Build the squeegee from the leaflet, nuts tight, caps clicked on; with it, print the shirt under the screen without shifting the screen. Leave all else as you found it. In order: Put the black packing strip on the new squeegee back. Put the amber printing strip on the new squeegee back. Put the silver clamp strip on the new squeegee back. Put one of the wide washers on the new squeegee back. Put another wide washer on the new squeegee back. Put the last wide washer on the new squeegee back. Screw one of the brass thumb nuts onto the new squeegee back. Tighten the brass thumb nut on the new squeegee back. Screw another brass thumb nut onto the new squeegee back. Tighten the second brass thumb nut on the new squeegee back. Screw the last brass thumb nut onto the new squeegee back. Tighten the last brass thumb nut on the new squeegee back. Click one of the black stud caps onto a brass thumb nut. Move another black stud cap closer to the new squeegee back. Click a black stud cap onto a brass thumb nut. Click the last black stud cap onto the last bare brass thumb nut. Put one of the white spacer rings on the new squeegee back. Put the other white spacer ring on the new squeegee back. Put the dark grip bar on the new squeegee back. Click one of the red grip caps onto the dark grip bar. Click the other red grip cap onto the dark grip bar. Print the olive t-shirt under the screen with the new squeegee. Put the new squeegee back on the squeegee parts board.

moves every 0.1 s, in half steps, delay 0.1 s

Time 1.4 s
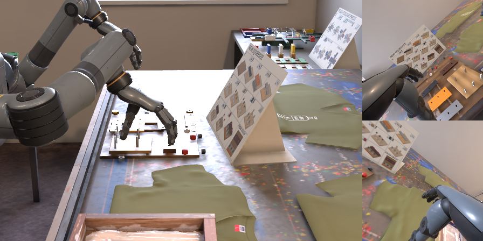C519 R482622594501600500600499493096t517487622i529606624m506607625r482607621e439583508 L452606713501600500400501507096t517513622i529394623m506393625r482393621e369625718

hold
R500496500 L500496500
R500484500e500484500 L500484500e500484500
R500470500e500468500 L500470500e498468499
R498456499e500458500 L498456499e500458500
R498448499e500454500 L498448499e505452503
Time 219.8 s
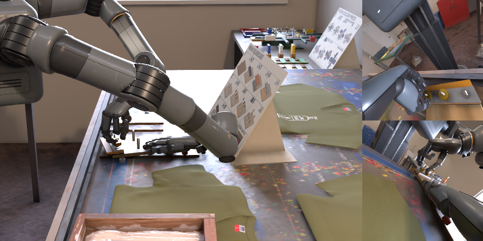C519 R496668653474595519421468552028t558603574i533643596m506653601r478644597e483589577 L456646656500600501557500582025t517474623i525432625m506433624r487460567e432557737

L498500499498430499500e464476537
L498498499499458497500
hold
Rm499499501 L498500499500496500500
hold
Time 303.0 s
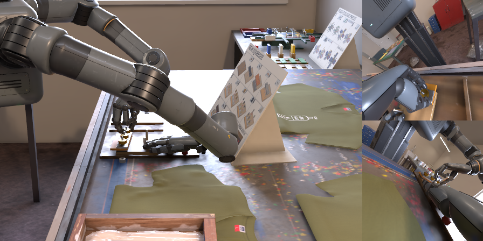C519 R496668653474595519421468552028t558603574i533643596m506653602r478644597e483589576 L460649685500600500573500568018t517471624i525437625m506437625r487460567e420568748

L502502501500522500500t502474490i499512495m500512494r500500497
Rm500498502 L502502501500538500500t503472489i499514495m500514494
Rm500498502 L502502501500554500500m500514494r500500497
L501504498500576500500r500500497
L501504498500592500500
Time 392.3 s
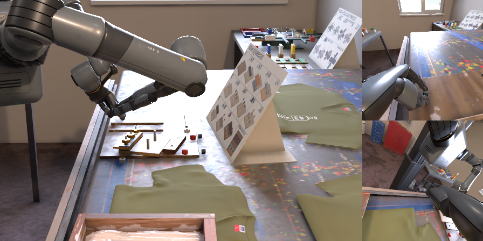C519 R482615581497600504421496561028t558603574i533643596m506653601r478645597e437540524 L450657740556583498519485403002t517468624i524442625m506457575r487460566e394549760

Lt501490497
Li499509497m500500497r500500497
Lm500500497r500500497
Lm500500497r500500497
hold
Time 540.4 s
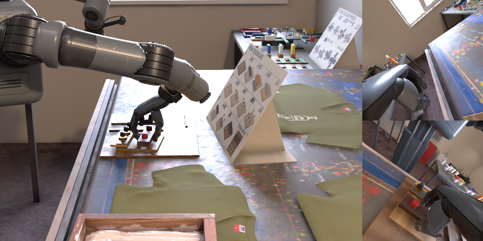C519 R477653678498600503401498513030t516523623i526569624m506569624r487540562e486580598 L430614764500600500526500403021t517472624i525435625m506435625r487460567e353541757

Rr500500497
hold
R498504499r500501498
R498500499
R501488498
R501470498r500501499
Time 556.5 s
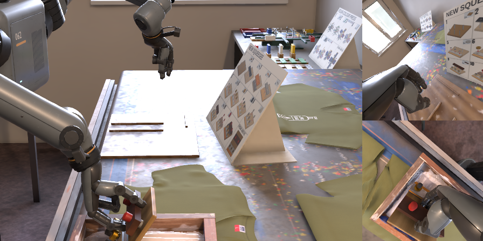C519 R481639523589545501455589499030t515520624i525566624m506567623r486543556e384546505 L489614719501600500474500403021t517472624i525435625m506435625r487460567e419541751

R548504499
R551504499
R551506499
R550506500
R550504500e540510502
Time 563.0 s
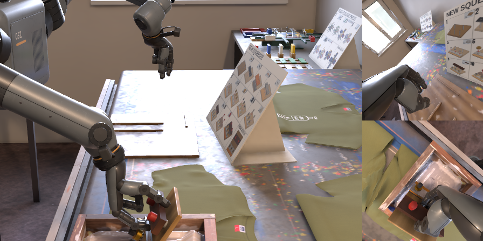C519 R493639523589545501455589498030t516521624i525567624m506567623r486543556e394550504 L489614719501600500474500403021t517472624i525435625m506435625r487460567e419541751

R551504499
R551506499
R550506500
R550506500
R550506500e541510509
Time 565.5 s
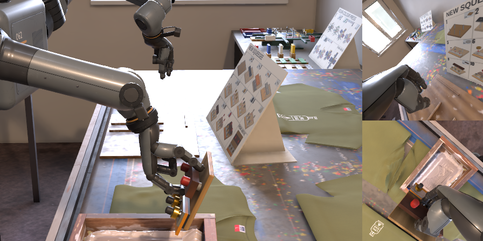C519 R509618523590543501457590497030t517523623i526569624m506570625r486543556e399547505 L488614719500600500475500403021t517472624i525435625m506435625r487460567e418541751

B500500512
B500500514
B500500515
B500500517
R497498501 B500500517
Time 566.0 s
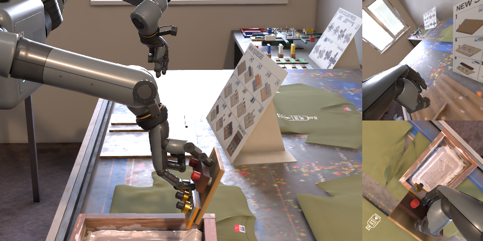C519 R514618531590543506457590495030t517523623i526569624m506570625r486543556e405547506 L484614725500600500480500402021t517472624i525435625m506435625r487460567e412541753

B500500517
B500500516
B500500516
B500500515
B500500514
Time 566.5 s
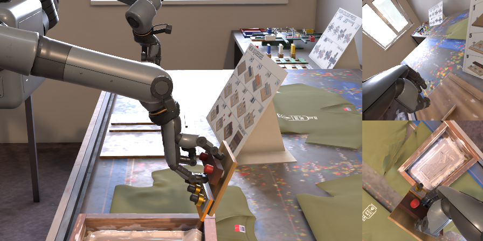C519 R520618539589543511457590493030t517523623i526569624m506570625r486543556e413547508 L478614732500600500486500401021t517472624i525435625m506435625r487460567e404541755

B500500512
B500500510
B500500507
B500500504
hold
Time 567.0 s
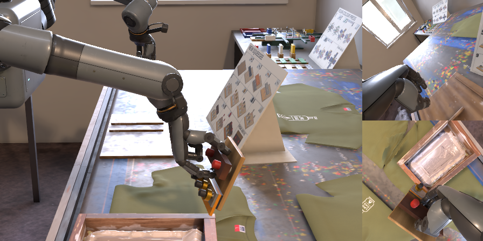C519 R523618544589543514458590491030t517523623i526569624m506570625r486543556e417547510 L474614735500600500489500401021t517472624i525435625m506435625r487460567e400541756

B500500501
B500500503
B500500507
B500500510
B500500512
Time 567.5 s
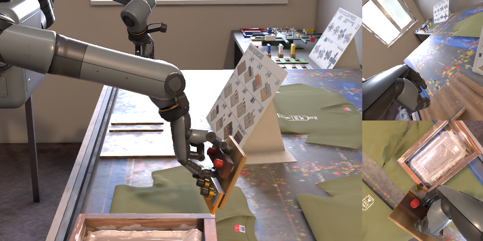C519 R525618547589543516458590490030t517523623i526569624m506570625r486543556e419547510 L473614737500600500491500400021t517472624i525435625m506435625r487460567e398541757

B500500514
B500500515
B500500516
B500500517
B500500517
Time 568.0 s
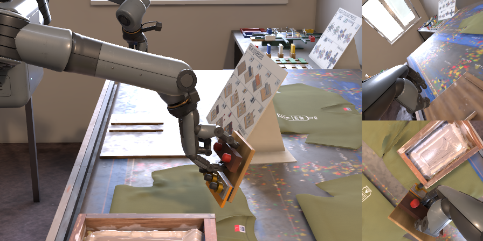C519 R529618555588543521458590488030t517523623i526569624m506570625r486543556e426547513 L467614742500600500497500400021t517472624i525435625m506435625r487460567e391541758

B500500517
B500500516
B500500515
B500500513
B500500511
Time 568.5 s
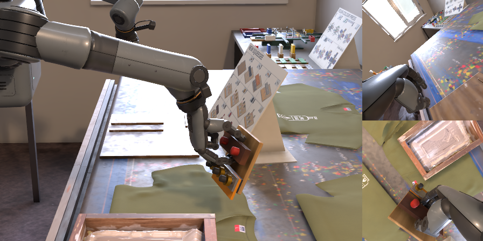C519 R533618564586543526459590486030t517523623i526569624m506570625r486543556e432547516 L460614747500600500502500400021t517472624i525435625m506435625r487460567e384541758

B500500509
B500500507
hold
B500500502
B500500504
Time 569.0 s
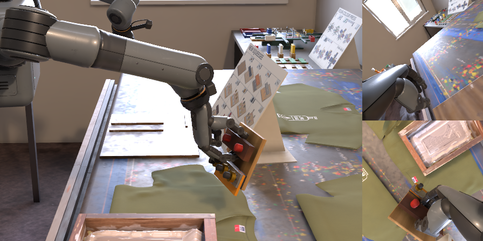C519 R535618568586543528459590485030t517523623i526569624m506570625r486543556e435547517 L458614749500600500505500400021t517472624i525435625m506435625r487460567e381541759

B500500508
B500500512
B500500513
B500500510
hold
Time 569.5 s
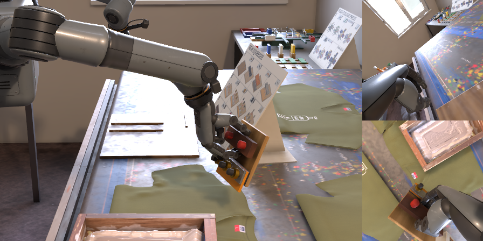C519 R537618574585543531460590483030t517523623i526569624m506570625r486543556e439547520 L453615752500600500508500400021t517472624i525435625m506435625r487460567e376541759

hold
hold
Rt503530490m500483493 B500500500
L494498503500498500500
L486498508500496500500
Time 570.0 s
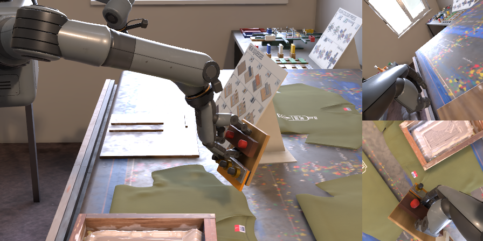C519 R537618574585543531460590483030t516523623i526569624m506570625r486543556e439547520 L453614752500600500509500400021t517472624i525435625m506435625r487460567e376541759

L467496518500490500500
L445494529500482500500
L426494539500476500500
L416498545500472500500
L423504540500474500500
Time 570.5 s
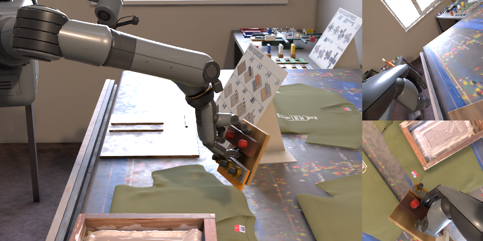C519 R537618574585543531460590483030t516523623i526569624m506570625r486543556e439547520 L438613761501600500526500404021t517472624i525435625m506435625r487460567e360543755

L441506532499480502500
L466504520499488502500
L484502509
L494502503502498501500
hold
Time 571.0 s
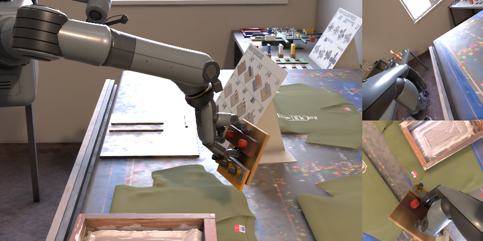C519 R537618574585543531460590483030t516523623i526569624m506570625r486543556e439547520 L429614766500600500536500407021t517472624i525435625m506435625r487460567e353544752

hold
hold
R494496506499500502500
R490496515500500504500
R477492538499502513500
R463488562499504522500
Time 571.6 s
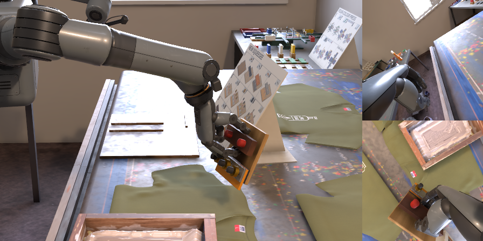C519 R536618576584545531458589483030t516523623i526569624m506570625r486543556e441547521 L429614766500600500536500407021t517472624i525435625m506435625r487460567e353544752

R452484583501506528500
R446482594500508532500
R445484595499508531500
R445488595498508533500
R445494595499508534500e562502557
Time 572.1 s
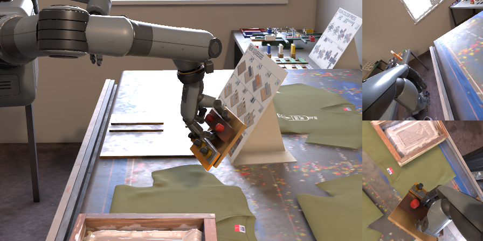C519 R523616599571566526435575487030t516523623i526569624m506570625r486543556e454548529 L429615766500600500536500407021t517472624i525435625m506435625r487460567e353544752

R445502595498510533500e560504561
R443510594496510532500e559510567
R443514594498510533500e556516572
R445514595498510533500
R444514593497510530500
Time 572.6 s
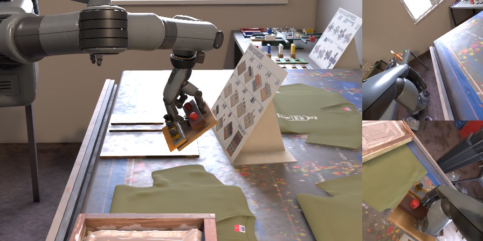C519 R508619625550585519415552493030t516523623i526569624m506570625r486543556e470552547 L429615766500600500536500407021t517472624i525435625m506435625r487460567e353544752

R444516593495510529500
R447520592495512529500
R452526583496510528500t505530490m500483492
R457534574495510525500
R459542566496508523500
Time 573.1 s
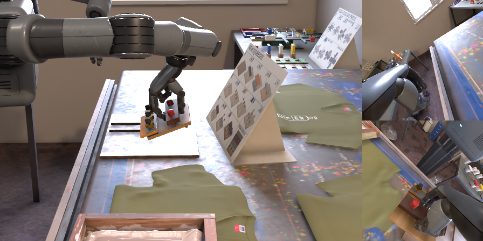C519 R494625649527596512404527500030t516523623i526569624m506569624r486543556e479560569 L429615766500600500536500407021t517472624i525435625m506435625r487460567e353544752

R463548562496508520500
R464548560497508519500
R464548560497508519500
R463548562497508519500
R463548559496508520500
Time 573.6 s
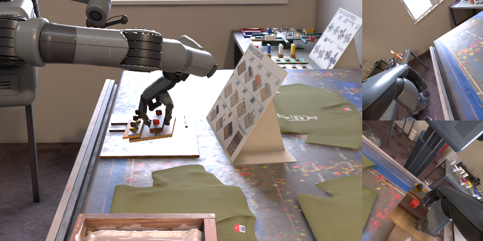C519 R484639666509599506401509507030t517523623i526569624m506569624r486543556e480572588 L429615766500600500536500407021t517472624i525435625m506435625r487460567e353544752

R468544553495508518500
R472536546497506514500
R482522529498504508500
R491508513500502504500
R496500503 L499498497
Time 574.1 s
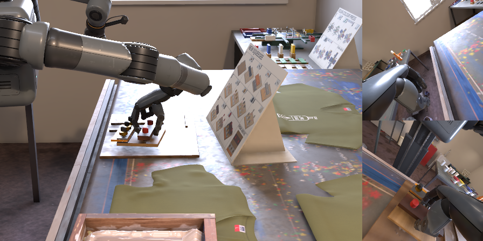C519 R477649678497600501401497513030t517523623i526569624m506569624r486543556e476580600 L429615766500600500536500407021t517472624i525435625m506435625r487460567e353544752

R498498499
hold
hold
hold
hold
hold
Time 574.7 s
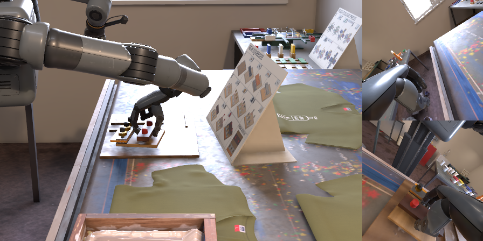C519 R477649678497600502401497513030t517523623i526569624m506569624r486543556e476580600 L429614766500600500536500407021t517472624i525435625m506435625r487460567e353544752

R500500500t502531490m500484493
R500506500499500502500
R497518501498498504500
R497524501498496504500
R497524501498496504500
R500518500
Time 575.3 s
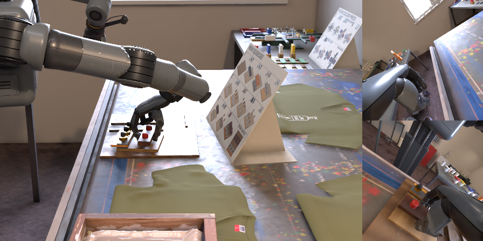C519 R477653678495600500401495511030t516523623i526569624m506569624r486543556e475583603 L429614766500600500536500407021t517472624i525435625m506435625r487460567e353544752

R500522500
R500526500
R500528500t504533488i499483495m500485494
hold
hold
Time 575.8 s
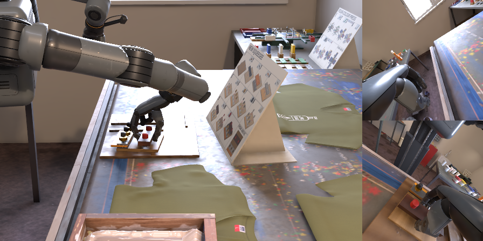C519 R477653678497600500401497511030t516523623i526569624m506569624r486543556e474583603 L429614765500600500536500407021t517472624i525435625m506435625r487460567e353544752

R501516498t502519496i499490498m500491497
R501502498t500502500i500499500m500499500
R500498500t500499500i500501500m500501500
Rt500498500i500501500m500501500
Rt500498500i500502500m500501500
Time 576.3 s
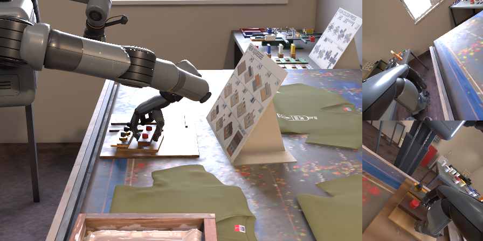C519 R477653678495600500401495511034t516521623i526571625m506571625r486543556e475583603 L429615766500600500536500407021t517472624i525435625m506435625r487460567e353544752

R498500499500500500500t500497500i500502500m500502500
Rt500493500i501507500m500508500r500499503
Rt501493500i501506500m500507500r500499505
R501496498m500504500r500499505
R501488498r500499505
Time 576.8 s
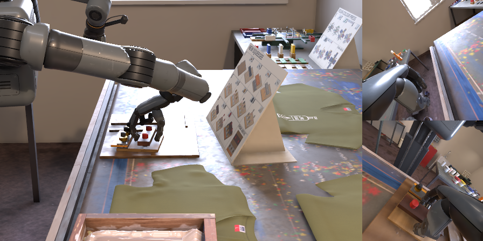C519 R477653678495600500401495511047t517514623i526578625m506578625r487542561e475583603 L429614766500600500536500407021t517472624i525435625m506435625r487460567e353544752

R500474500t500500501r500499505
R498460499t500502501r500499504
R495448493r500499503
R490442485t500502500
R485434478
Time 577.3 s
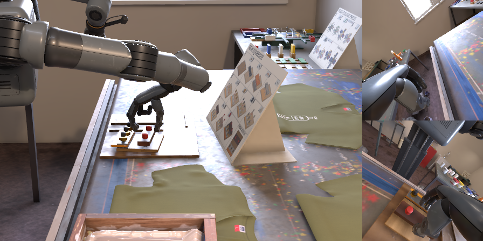C519 R475642677496600500401496511047t517515624i526578625m506578625r487540566e477577599 L429615766500600500536500407021t517472624i525435625m506435625r487460567e353544752

R481434473
R483450477
R489472487
R496488495
hold
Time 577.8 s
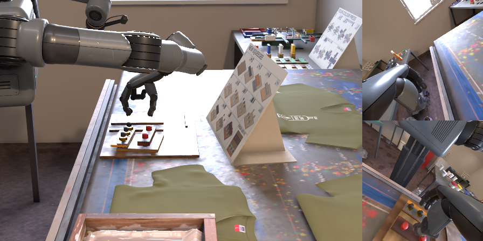C519 R472631672496600500401496511046t517515624i526578625m506578625r487540566e479571591 L429614766500600500536500407021t517472624i525435625m506435625r487460567e353544752

hold
hold
hold
hold
hold
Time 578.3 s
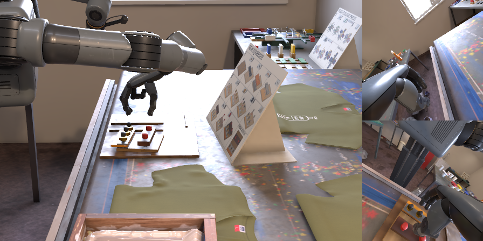C519 R472631672495600500401495511046t517515624i526578625m506578625r487540566e479571592 L429614766500600500536500407021t517472624i525435625m506435625r487460567e353544752

hold
hold
hold
hold
hold
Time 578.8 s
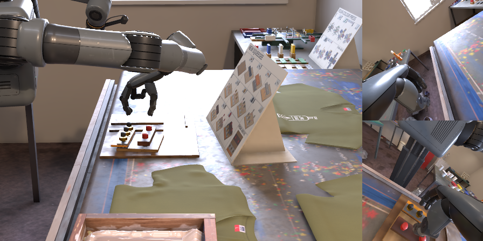C519 R472631672495600500401495511046t517515624i526578625m506578625r487540566e479571592 L429614766500600500536500407021t517472624i525435625m506435625r487460567e353544752

done
